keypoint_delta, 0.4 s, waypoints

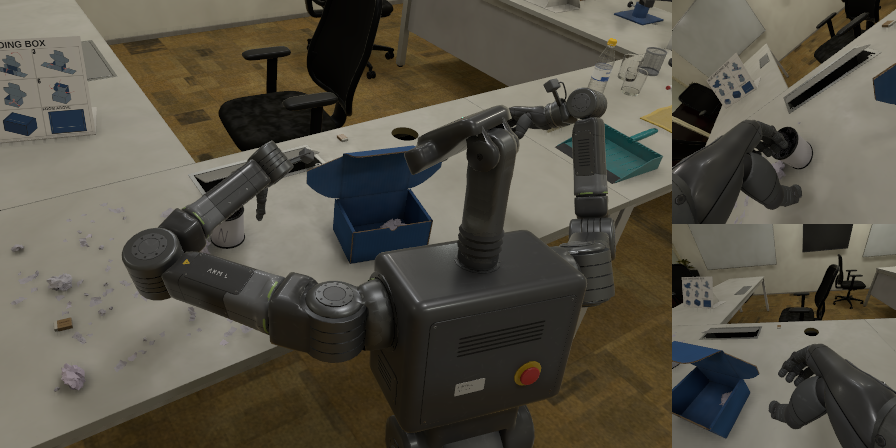R 434 702 1259, -62 76 -19, -29 0 96, 37, tips 15 21 124, 21 73 125, 4 72 125, -12 73 122, -28 75 109. L -150 810 1094, -4 100 8, 58 8 -81, 58, tips 15 -10 124, 21 -83 126, 4 -83 125, -13 -84 121, -27 -86 109. Base. Camera 963, 3 61 79, 100 -6 0

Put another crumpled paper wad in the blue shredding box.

R500500500499500504501500495t500500500i500500500m500500500r500500500l500500500 L377511517514495493502506472t500500500i500500500m500500500r500500500l500500500 B500500500
